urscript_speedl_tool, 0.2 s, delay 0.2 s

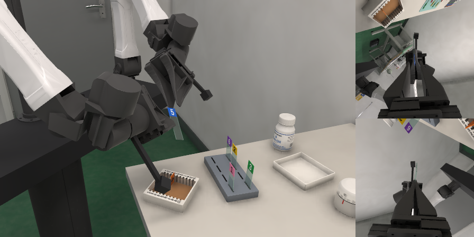R -12 302 590, 48 12 87, -74 60 32, 0. L -4 279 649, -18 28 -94, 76 -57 -32, 22. Camera 457, 0 44 90, 100 -1 0

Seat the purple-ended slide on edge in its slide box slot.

speedl(in_tool([0.031, 0.016, -0.022, -0.24, 0.52, 0.29]), a=5) # right
rq_move(255) # right
speedl(in_tool([0.070, 0.038, -0.043, -0.10, 0.38, -0.50]), a=5) # left
rq_move(180) # left
